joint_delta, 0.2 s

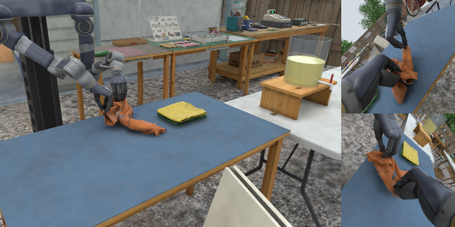R joints -46 57 60 68 -11 -95 -79, 540 38 100, 0 0 -100, 24 97 0, 0, tips 15 40 125, 22 52 126, 3 49 125, -12 47 122, -28 49 109. L joints 67 4 -59 116 33 -74 -33, 457 159 94, 22 -13 -97, -84 48 -26, 0, tips 10 -49 120, 20 -58 125, 2 -61 126, -13 -53 122, -27 -54 109. Torso joints 567. Base. Camera 1650 -597 639, -66 63 -41, 68 73 3

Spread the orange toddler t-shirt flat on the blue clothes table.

R499499500512498493506500t506543474i496473486m502489494r500501500l500500500 L500500500500499500500500t510471482i500523489m502514494r500501500l500500500
